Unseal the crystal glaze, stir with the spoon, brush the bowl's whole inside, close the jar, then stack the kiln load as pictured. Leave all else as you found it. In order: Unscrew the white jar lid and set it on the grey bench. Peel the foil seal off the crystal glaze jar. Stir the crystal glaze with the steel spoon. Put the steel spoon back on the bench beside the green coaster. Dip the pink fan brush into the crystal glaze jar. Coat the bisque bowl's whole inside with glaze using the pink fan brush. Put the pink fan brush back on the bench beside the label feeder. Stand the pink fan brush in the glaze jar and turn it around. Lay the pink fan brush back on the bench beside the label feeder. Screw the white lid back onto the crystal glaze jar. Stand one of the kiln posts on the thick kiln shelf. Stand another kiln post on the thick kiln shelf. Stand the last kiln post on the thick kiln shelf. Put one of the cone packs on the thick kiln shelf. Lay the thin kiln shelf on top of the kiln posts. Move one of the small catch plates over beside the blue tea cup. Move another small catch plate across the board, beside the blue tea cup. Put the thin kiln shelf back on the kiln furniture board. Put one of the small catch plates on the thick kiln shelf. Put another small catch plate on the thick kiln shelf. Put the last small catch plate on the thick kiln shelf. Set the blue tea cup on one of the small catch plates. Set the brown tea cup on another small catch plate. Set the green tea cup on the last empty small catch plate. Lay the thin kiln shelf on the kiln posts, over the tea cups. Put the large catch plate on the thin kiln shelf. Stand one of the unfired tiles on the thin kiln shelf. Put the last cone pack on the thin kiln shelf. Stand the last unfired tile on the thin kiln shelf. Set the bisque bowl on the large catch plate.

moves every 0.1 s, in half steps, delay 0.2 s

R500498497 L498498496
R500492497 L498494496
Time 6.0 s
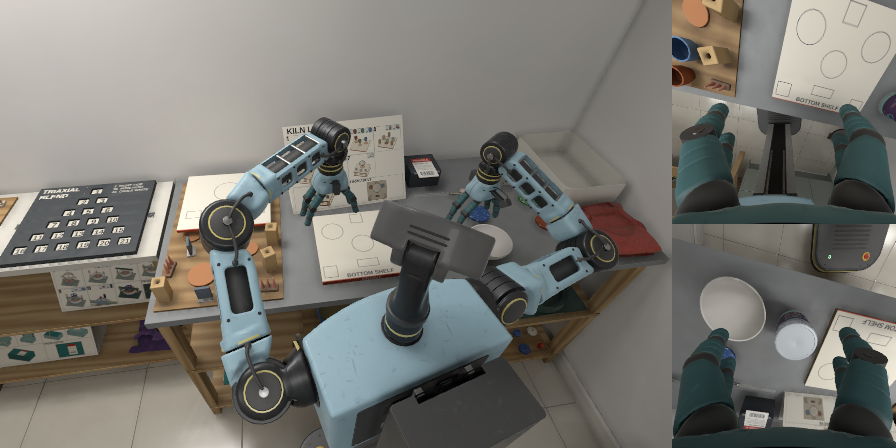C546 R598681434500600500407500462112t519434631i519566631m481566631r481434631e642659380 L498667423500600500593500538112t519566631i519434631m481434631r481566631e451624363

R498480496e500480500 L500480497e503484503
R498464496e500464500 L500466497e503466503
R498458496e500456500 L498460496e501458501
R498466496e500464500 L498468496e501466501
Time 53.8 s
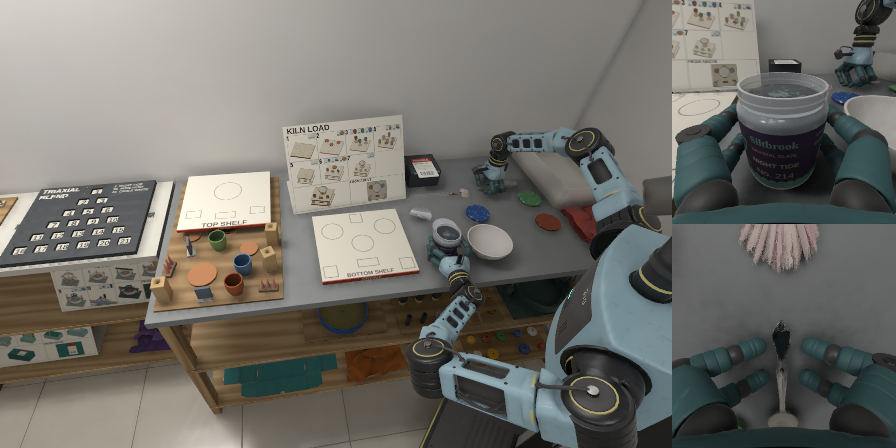C546 R648733522500600500474500596029t519477609i519523609m481523609r481477609e674642458 L589718440497509600600500503077t519545631i519452631m481452631r481545631e550685327

R501500496
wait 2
Rt500505500i500495500m500495500r500505500
hold
Rt500505500r500505500
Rt500505500i500495500m500495500r500505500
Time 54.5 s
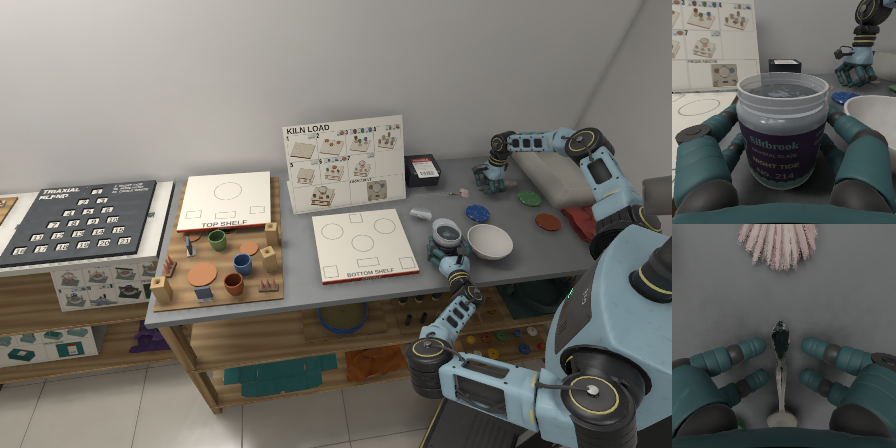C546 R648733522500600500474500596026t519479609i519521609m481521609r481478609e674642458 L589718440497509600600500503077t519545631i519452631m481452631r481545631e550685327

Rt500505500i500495500m500495500r500505500
Rt500505500i500495500m500495500r500505500
Rt500505500i500495500m500495500r500505500
Rt500505500i500495500m500495500r500505500
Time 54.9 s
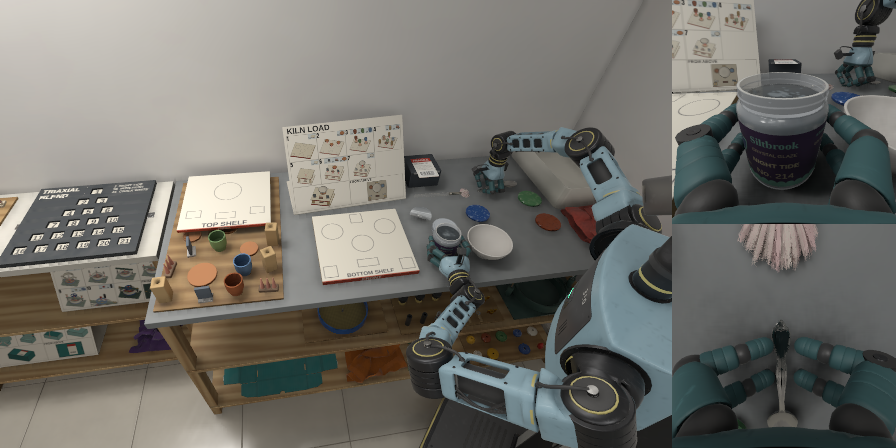C546 R648733522500600500474500596012t519486609i519515609m481515609r481485609e674642458 L589718440497509600600500503077t519545631i519452631m481452631r481545631e550685327

R501498496t500499500i500500501m500495500r500505500
Ri500501500m500495500r500500501
Rt500501499i500499499m500500499r500501499
Rt500504499i500496498m500498498r500503498
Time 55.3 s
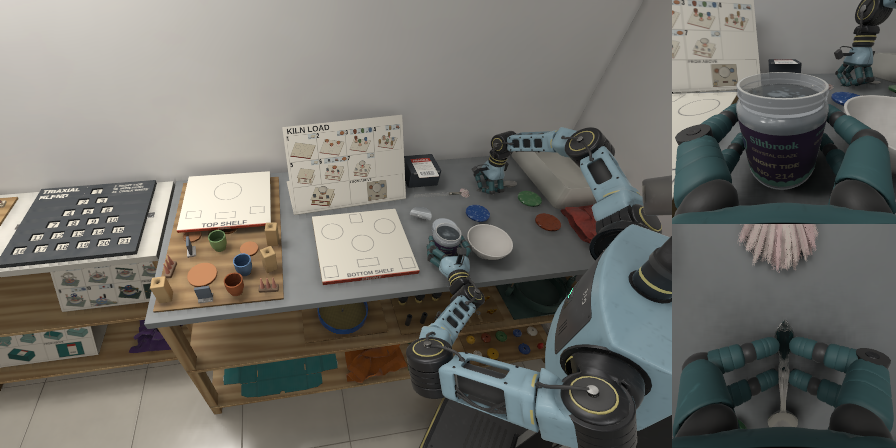C546 R648733522500600500474500596009t519488609i519513609m481511609r481489609e674642458 L589718440497509600600500503077t519545631i519452631m481452631r481545631e550685327

R501498496t500505498i500494497m500497496r500505496
R501492496t500503499i500495498m500496497r500504497
R501486496
R501482496r500504498
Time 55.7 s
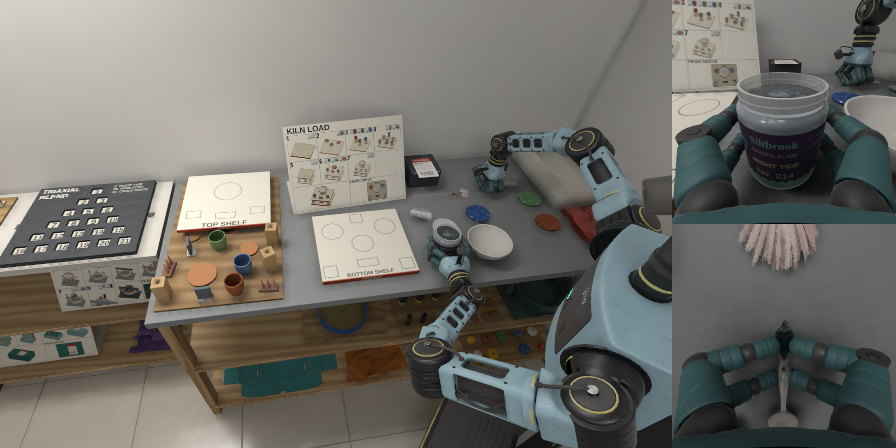C546 R648733522500600500474500596007t519489608i519512609m481510608r481489608e674642458 L589718440497509600600500503077t519545631i519452631m481452631r481545631e550685327

R501478496i500495497
R500472497
R500466497
R501456496
